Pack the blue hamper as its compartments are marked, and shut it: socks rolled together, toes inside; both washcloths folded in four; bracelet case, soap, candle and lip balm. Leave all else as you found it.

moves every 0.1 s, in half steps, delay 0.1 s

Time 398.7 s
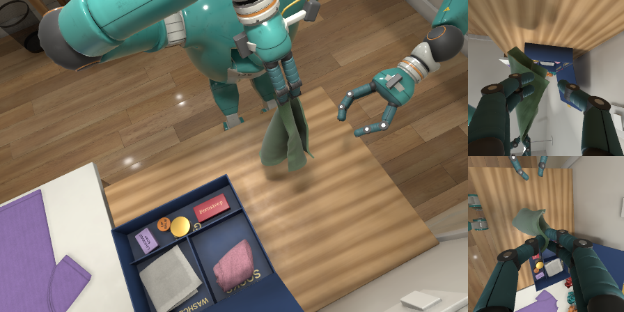C567 R512607322528593474532466411000t500491647i512506647m488507648e427582336 L555654331428550452555500417036t500527646i512474646m488474647e630614426

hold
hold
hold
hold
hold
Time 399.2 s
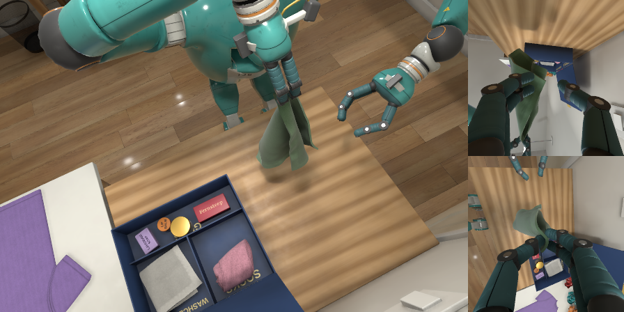C567 R512607322528593474532466411000t500491647i512506647m488506648e427582336 L555654331428550452555500417036t500527646i512474646m488474647e630614426

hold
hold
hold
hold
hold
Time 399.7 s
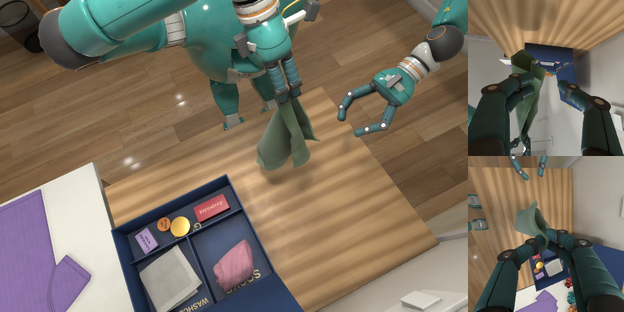C567 R512607322528593474532466411000t500491647i512506647m488506648e427582336 L555654331428550452555500417036t500527646i512474646m488474647e630614426

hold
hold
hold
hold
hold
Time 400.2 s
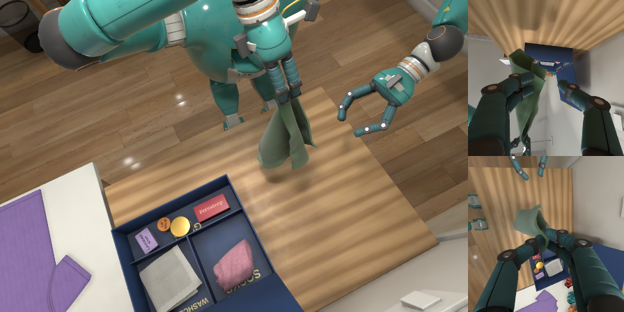C567 R512607322528593474532466411000t500491647i512506647m488506648e427582336 L555654331428550452555500417036t500527646i512474646m488474647e630614426

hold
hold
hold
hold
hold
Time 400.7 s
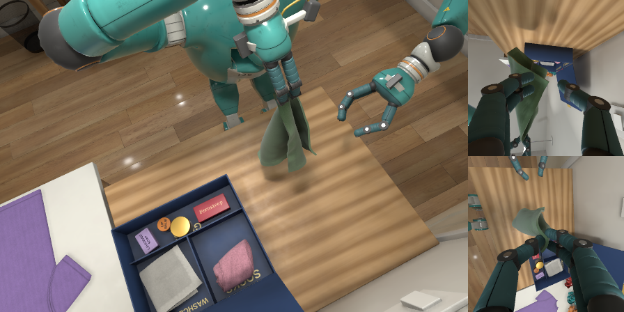C567 R512607322528593474532466411000t500491647i512506647m488506648e427582336 L555654331428550452555500417036t500527646i512474646m488474647e630614426

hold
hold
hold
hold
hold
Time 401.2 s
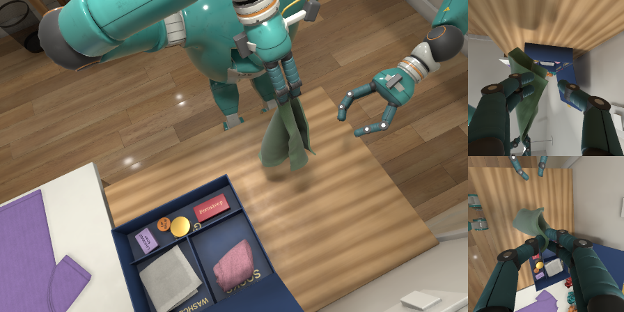C567 R512607322528593474532466411000t500491647i512506647m488506648e427582336 L555654331428550452555500417036t500527646i512474646m488474647e630614426

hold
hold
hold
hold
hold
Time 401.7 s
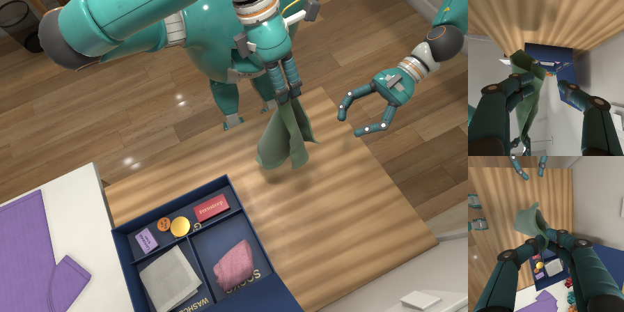C567 R512607322528593474532466411000t500491647i512506647m488506648e427582336 L555654331428550452555500417036t500527646i512474646m488474647e630614426

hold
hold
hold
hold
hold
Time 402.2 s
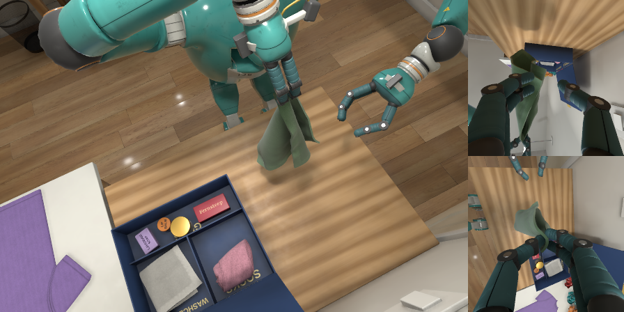C567 R512607322528593474532466411000t500491647i512506647m488506648e427582336 L555654331428550452555500417036t500527646i512474646m488474647e630614426

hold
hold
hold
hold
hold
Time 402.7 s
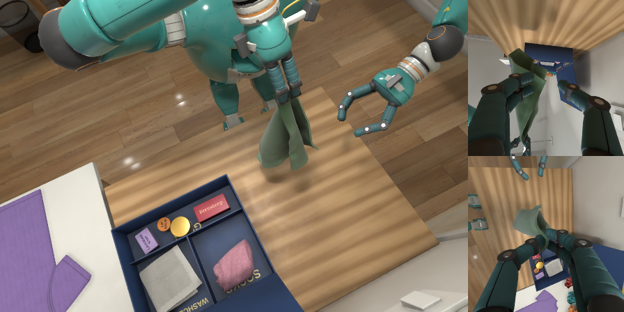C567 R512607322528593474532466411000t500491647i512506647m488506648e427582336 L555654331428550452555500417036t500527646i512474646m488474647e630614426

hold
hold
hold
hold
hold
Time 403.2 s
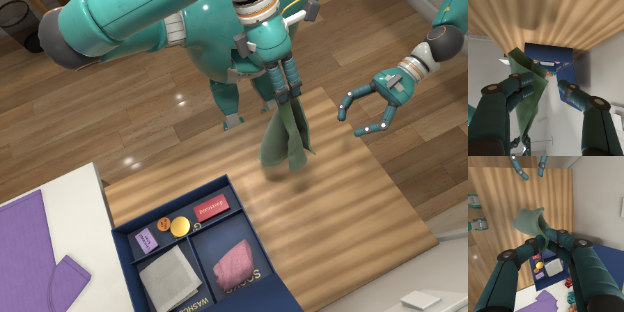C567 R512607322528593474532466411000t500491647i512506647m488506648e427582336 L555654331428550452555500417036t500527646i512474646m488474647e630614426

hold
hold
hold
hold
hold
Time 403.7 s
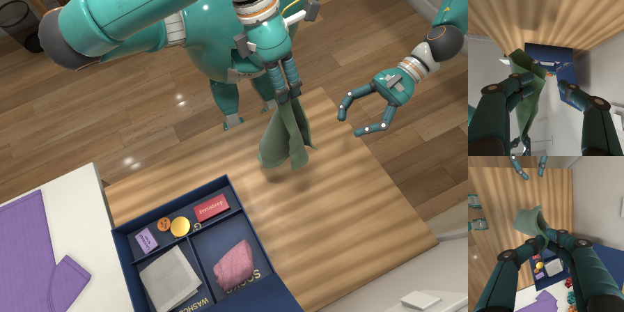C567 R512607322528593474532466411000t500491647i512506647m488507648e427582336 L555654331428550452555500417036t500527646i512474646m488474647e630614426

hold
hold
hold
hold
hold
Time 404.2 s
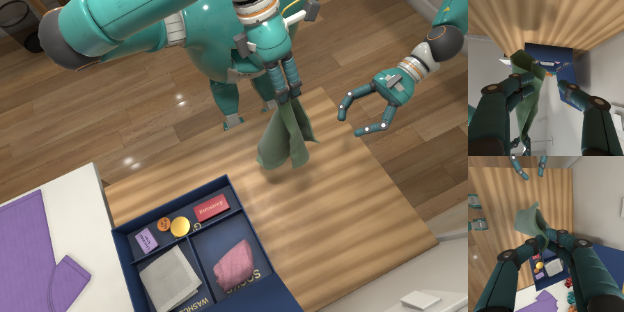C567 R512607322528593474532466411000t500491647i512506647m488507648e427582336 L555654331428550452555500417036t500527646i512474646m488474647e630614426

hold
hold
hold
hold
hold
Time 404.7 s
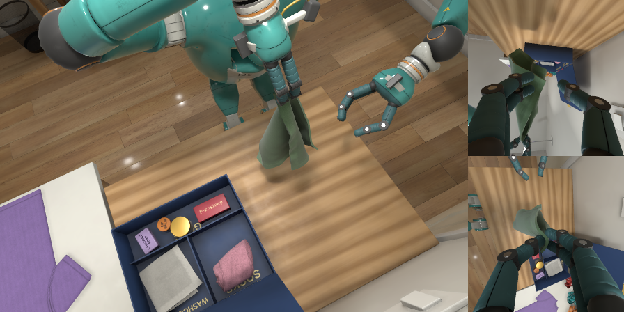C567 R512607322528593474532466411000t500491647i512506647m488507648e427582336 L555654331428550452555500417036t500527646i512474646m488474647e630614426

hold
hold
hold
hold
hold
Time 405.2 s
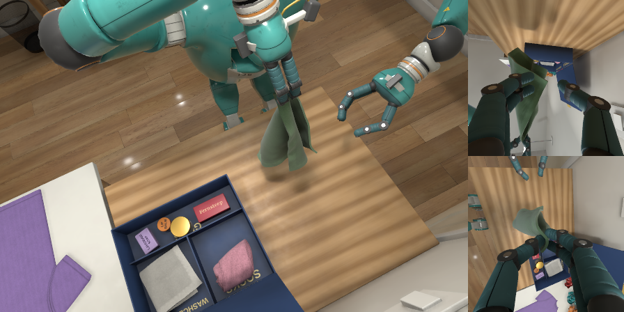C567 R512607322528593474532466411000t500491647i512506647m488507648e427582336 L555654331428550452555500417036t500527646i512474646m488474647e630614426

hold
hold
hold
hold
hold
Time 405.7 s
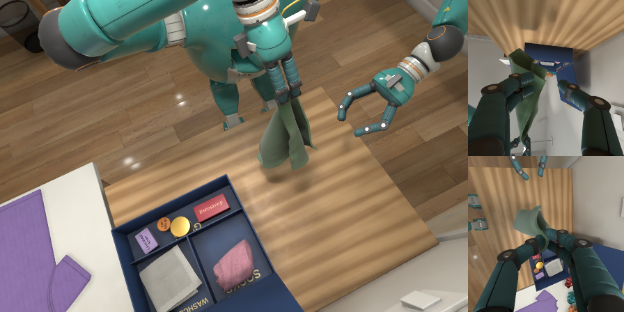C567 R512607322528593474532466411000t500491647i512506647m488507648e427582336 L555654331428550452555500417036t500527646i512474646m488474647e630614426

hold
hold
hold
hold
R500500500500498500500
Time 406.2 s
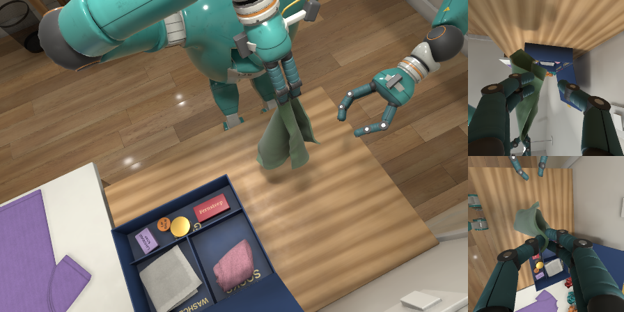C567 R512607322528593474532466411000t500491647i512506647m488507648e427582336 L555654331428550452555500417036t500527646i512474646m488474647e630614426

R499500498500496500500
R501500497500494500500 L497500499500502500500
R501500497500494500500 L497500499500504500500
R501500497500492500500 L497500499500504500500
R501500497500490500500 L498498501500504500500
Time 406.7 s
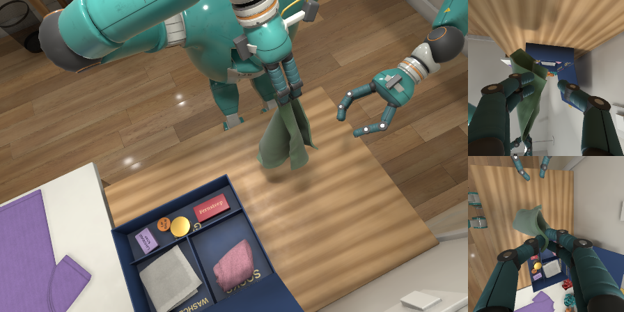C567 R512607322529593476536466413000t500491647i512506647m488506648e427582336 L555654331427550453554500416036t500527646i512474646m488474647e630614426

R500500496500488500500 L498498501500506500500
R499500494500486500500 L497498499500506500500
R501500493500482500500 L496498500500508500500
R502498495500480500500 L496498500500510500500
R503500492500476500500 L496498500500510500500
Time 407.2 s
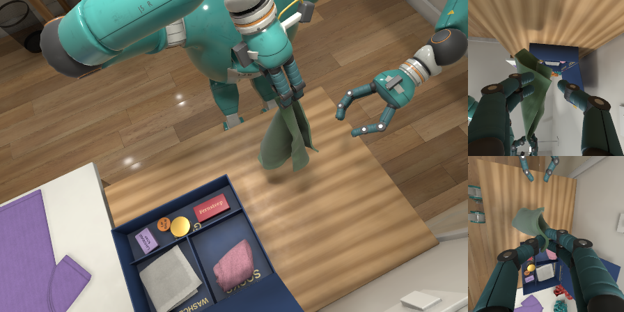C567 R512606321532593480548466419000t500491647i512506647m488506648e427584334 L554654332424550458548500412036t500527646i512474646m488474647e629615424

R502500490500474500500 L494498501500512500500e496496486
R502500490500472500500 L493498499500512500500
R502500490500470500500 L493496499500514500500
R504500489500468500500e501508493 L494498501500514500500
R503500488500468500500 L494498501500514500500
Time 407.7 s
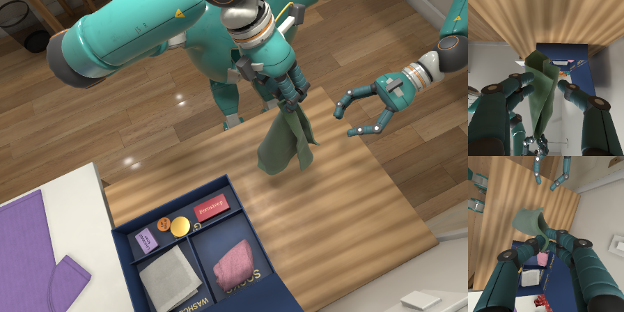C567 R513606318536593489568466435000t500491647i512506647m488506648e427588332 L552653332420550467538500407036t500527646i512474646m488474647e629615419

R502500490500468500500 L493496499500514500500
R502500490502468499500 L491498499500514500500
R503500488500468500500 L493498499500514500500
R504500489500470500500 L493498499500514500500
R502500490500472500500 L494498501500512500500
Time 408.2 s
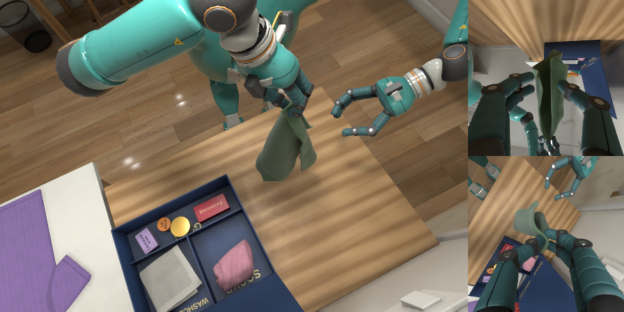C567 R514607315537593501584466458000t500491647i512506647m488506648e430591329 L550652332416550478525500403036t500527646i512474646m488474647e627616414

R502500490500474500500 L494498501500512500500
R503500492500476500500 L494498501500512500500
R503500492500478500500 L496498500500510500500
R501500493500480500500 L496498500500508500500
R502500495500484500500 L496498500500506500500
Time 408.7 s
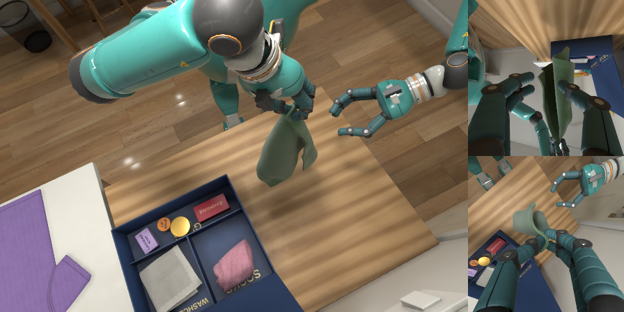C567 R514606313536593510592466479000t500491647i512506647m488506648e434593327 L549652332414550487514500401036t500527646i512474646m488474647e626617409

R503500497500488500500e507498501 L496500500500506500500
R501500497500490500500 L497500499500506500500
R501500497500490500500
R501500497500492500500 L498498501500502500500
R501500497500496500500
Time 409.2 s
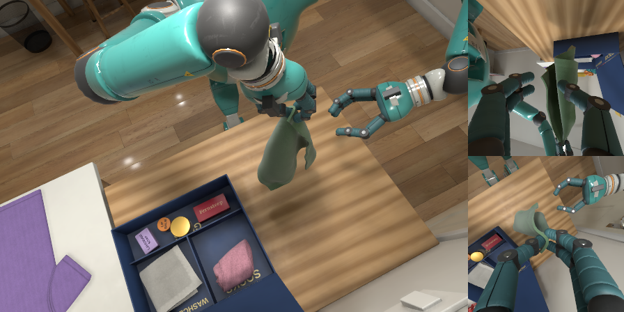C567 R515607312535593514594466490000t500491647i512506647m488505648e436594326 L548652332414549491510500400036t500527646i512474646m488474647e625617407

R500500500500496500500 L498500501500502500500
R500500500
L500500500
hold
hold
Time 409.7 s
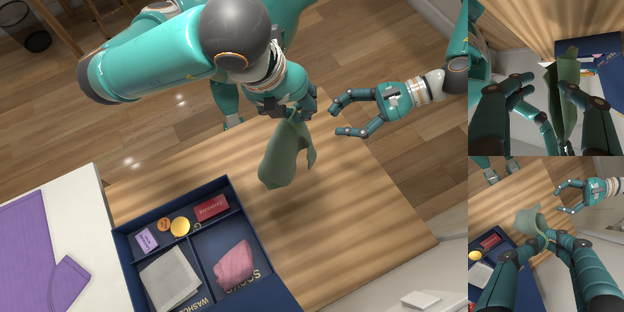C567 R515607312535593515594466492000t500491647i512506647m488505648e437594326 L547651332413549492509500400036t500527646i512474646m488474647e625617406

hold
hold
hold
hold
hold
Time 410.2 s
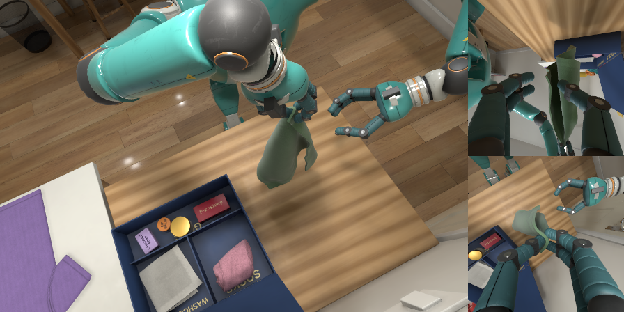C567 R515607312535593515594466492000t500491647i512506647m488506648e437594326 L547651332413549492509500400036t500527646i512474646m488474647e625617406

hold
hold
hold
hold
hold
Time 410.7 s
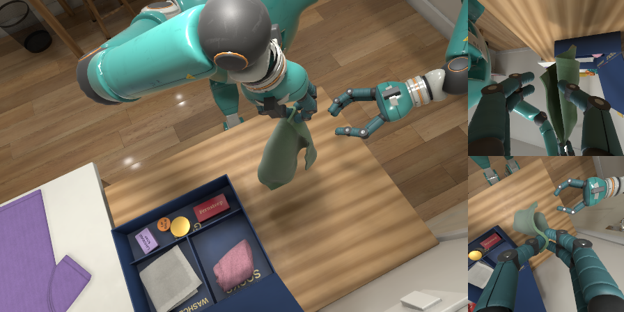C567 R515607312535593515594466492000t500491647i512506647m488506648e437594326 L547651332413549492509500400036t500527646i512474646m488474647e625617406

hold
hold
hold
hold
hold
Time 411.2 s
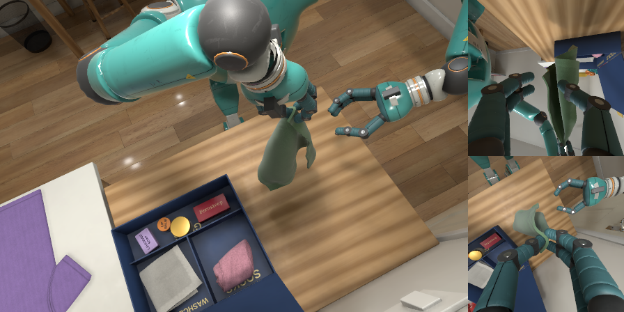C567 R515607312535593515594466492000t500491647i512506647m488506648e437594326 L548651332413549492509500400036t500527646i512474646m488474647e625617406

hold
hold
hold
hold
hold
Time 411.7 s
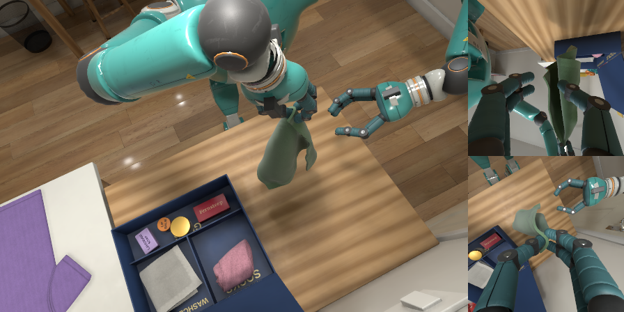C567 R515607312535593515594466492000t500491647i512506647m488506648e437594326 L547651332413549492509500400036t500527646i512474646m488474647e625617406

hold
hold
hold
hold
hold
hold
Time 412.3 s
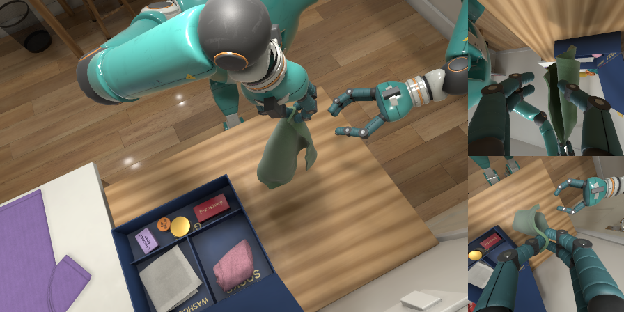C567 R515607312535593515594466492000t500491647i512506647m488506648e437594326 L547651332413549492509500400036t500527646i512474646m488474647e625617406

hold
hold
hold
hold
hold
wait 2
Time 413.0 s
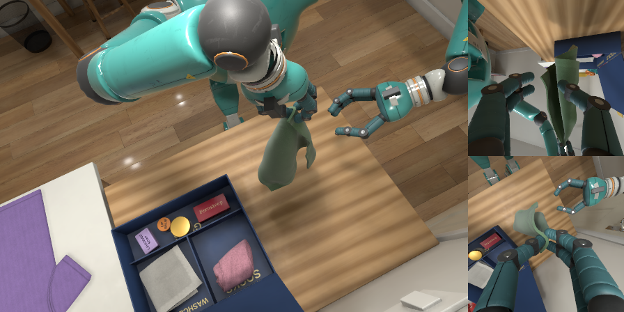C567 R515607312535593515594466492000t500491647i512506647m488506648e437594326 L547651332413549492509500400036t500527646i512474646m488474647e625617406

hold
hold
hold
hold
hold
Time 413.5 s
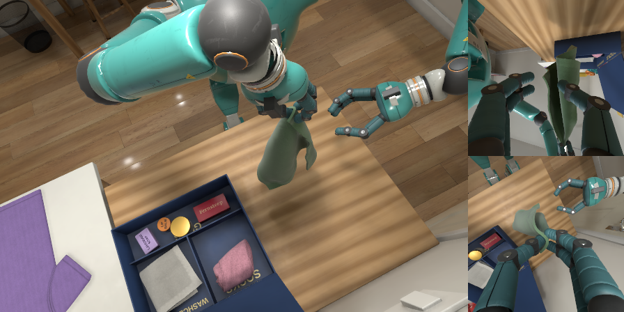C567 R515607312535593515594466492000t500491647i512506647m488506648e437594326 L547651332413549492509500400036t500527646i512474646m488474647e625617406

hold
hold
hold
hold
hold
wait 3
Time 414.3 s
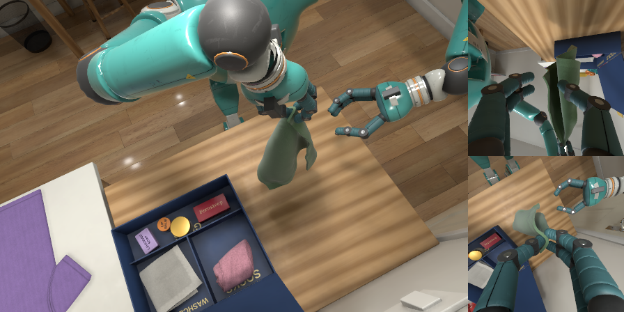C567 R515607312535593515594466492000t500491647i512506647m488506648e437594326 L547651332413549492509500400036t500527646i512474646m488474647e625617406

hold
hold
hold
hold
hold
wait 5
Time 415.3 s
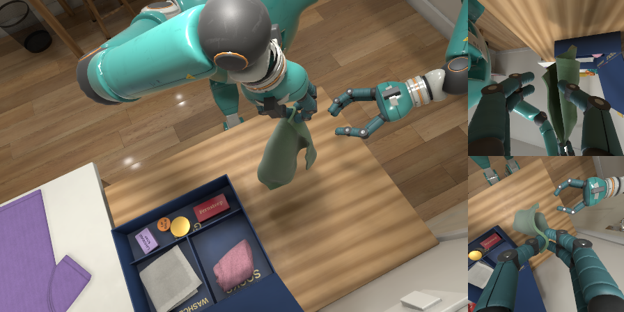C567 R515607312535593515594466492000t500491647i512506647m488506648e437594326 L547651332413549492509500400036t500527646i512474646m488474647e625617406

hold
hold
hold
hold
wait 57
L491502499500498500500
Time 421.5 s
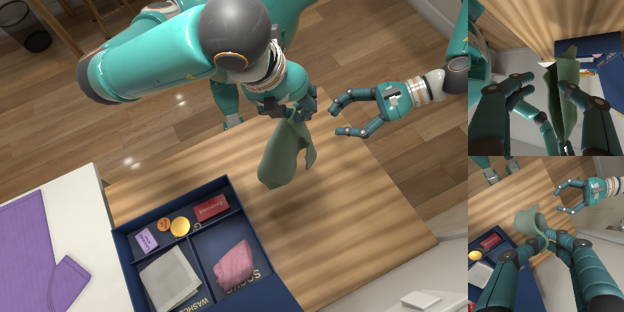C567 R515607312535593515594466492000t500491647i512505647m488506648e437594326 L547651332413549492509500400036t500527646i512474646m488474647e625617406

L481502502500496500500
L470504502500494500500
L463504501500492500500
L458504499500492500500
L459506496500492500500
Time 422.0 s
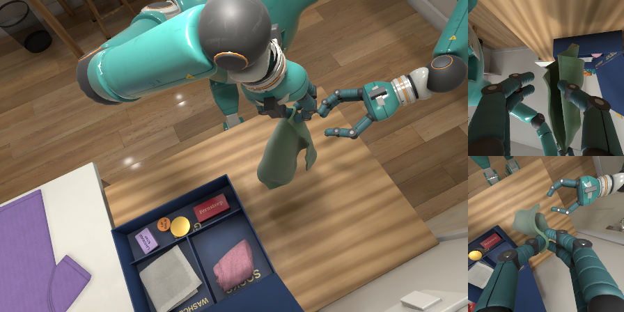C567 R515607312535593515594466492000t500491647i512505647m488506648e437594326 L540652332414550488514500401036t500527646i512474646m488474647e625617406

L460506493500492500500
L460504489
L461506486500496500500
L464506487500496500500
L470504491
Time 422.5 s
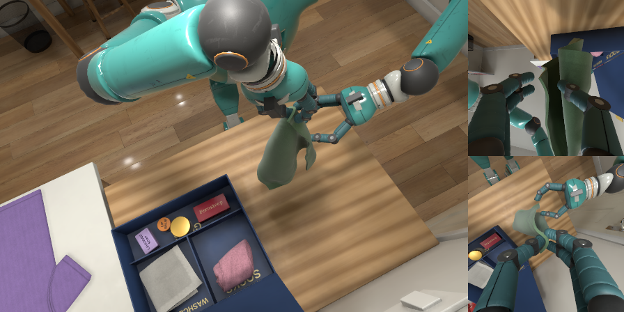C567 R515607312535593515594466492000t500491647i512505647m488506648e437594326 L529654329415550483519500402036t500527646i512474646m488474647e622616400

L478502494500498500500
L489502496
hold
L500500500
hold
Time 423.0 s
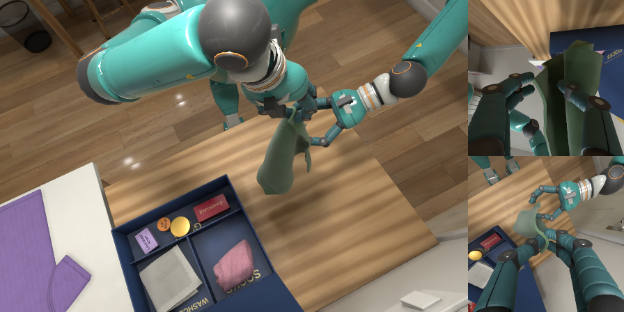C567 R515607312535593515594466492000t500491647i512505647m488506648e437594326 L525655328415550482520500402036t500527646i512474646m488474647e620616397

hold
hold
Lt500496500i500504500m500504500
Lt500495500i500505500m500505500
Lt500495500m500505500
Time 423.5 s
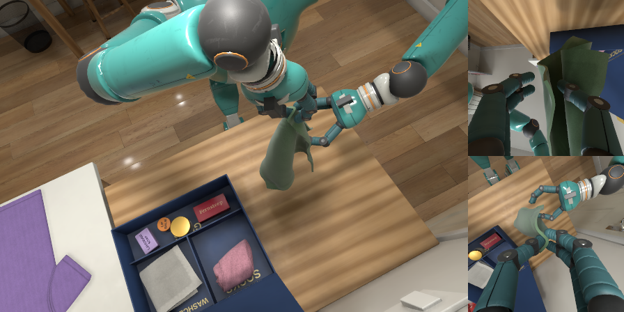C567 R515607312535593515594466492000t500491647i512505647m488506648e437594326 L525655328415550482520500402033t500526646i512475646m488476647e620616397

Lt500495500i500505500m500505500
Lt500495500i500505500m500505500
Lt500495500i500505500m500505500
Lt500495500i500505500m500505500
Lt500495500i500505500m500505500
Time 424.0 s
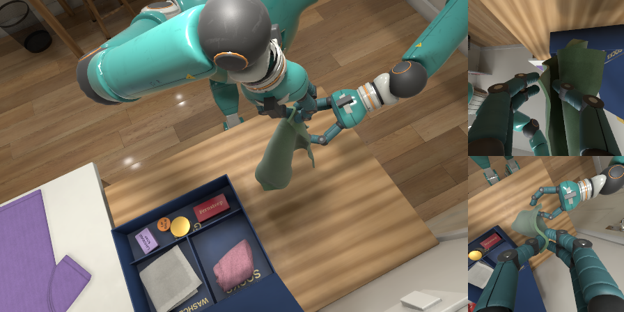C567 R515607312535593515594466492000t500491647i512505647m488506648e437594326 L525655328415550482520500402018t500518646i512482646m488483647e620616397

Lt500495500i500505500m500505500
Lt500495500i500505500m500505500
Lt500495500i500505500m500505500
Lt500495500i500505500m500505500
Lt500495500i500505500m500505500
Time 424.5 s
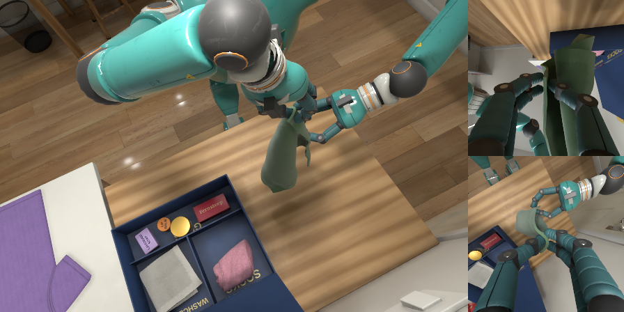C567 R515607312535593515594466492000t500491647i512505647m488506648e437594326 L525655328415550482520500402004t500511646i512489647m488490647e620616397

Lt500495500i500505500m500505500
Lt500494500i500505500m500506500
Lt500493499i500506499m500507499
Lt500498499i500507499m500508499
Lt500495498i500504499m500505498
